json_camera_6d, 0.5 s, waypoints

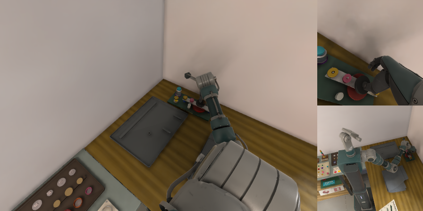R 265 -45 840, 0 66 75, 65 -57 51, 45, tips 17 22 125, 24 82 126, 7 82 125, -10 40 66, -22 40 59. Base. Head -46 48. Camera 681, 0 -67 -75
{"arm": {"position": [0.265, -0.045, 0.840], "rotation": [-0.764, -0.484, 0.427, 0.646, -0.571, 0.508], "gripper": 0.045, "thumb": [0.017, 0.022, 0.125], "index": [0.024, 0.082, 0.126], "middle": [0.007, 0.082, 0.125], "ring": [-0.010, 0.040, 0.066], "little": [-0.022, 0.040, 0.059]}, "base": [0.000, 0.000, 0.000], "head": [-0.797, 0.838]}

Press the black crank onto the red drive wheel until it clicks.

{"arm": {"position": [0.253, -0.020, 0.843], "rotation": [-0.764, -0.484, 0.427, 0.645, -0.576, 0.502], "gripper": 0.055, "thumb": [0.015, 0.013, 0.124], "index": [0.024, 0.082, 0.126], "middle": [0.007, 0.082, 0.125], "ring": [-0.010, 0.040, 0.066], "little": [-0.022, 0.040, 0.059]}, "base": [0.000, 0.000, 0.000], "head": [-0.797, 0.838]}
